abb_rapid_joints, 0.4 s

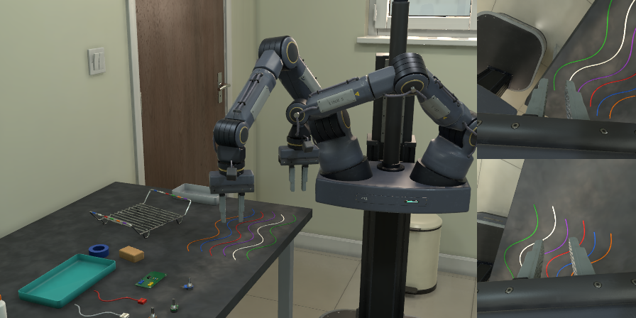R joints 11 39 -16 78 -11 57 -36, 519 -410 106, 0 0 -100, 32 -95 0, 33. L joints -47 71 34 74 -43 69 111, 267 -270 115, -1 0 -100, 32 -95 0, 22. Torso joints 516. Camera 1938 -66 677, -94 -21 -27, -22 98 -1
T_ROB_R: MoveAbsJ [11.0,38.7,-15.7,78.0,-10.6,56.8,-36.3], vmax, fine, tool0;
T_ROB_R: g_MoveTo 33.3;
T_ROB_L: MoveAbsJ [-47.0,70.5,34.0,74.1,-43.3,68.7,110.8], vmax, fine, tool0;
T_ROB_L: g_MoveTo 22.2;
Set_torso [515.8];

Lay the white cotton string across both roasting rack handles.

T_ROB_R: MoveAbsJ [12.8,45.2,-13.6,76.4,-11.1,51.0,-40.9], vmax, fine, tool0;
T_ROB_R: g_MoveTo 18.3;
T_ROB_L: MoveAbsJ [-51.8,81.2,36.3,66.5,-46.7,67.0,120.9], vmax, fine, tool0;
T_ROB_L: g_MoveTo 18.4;
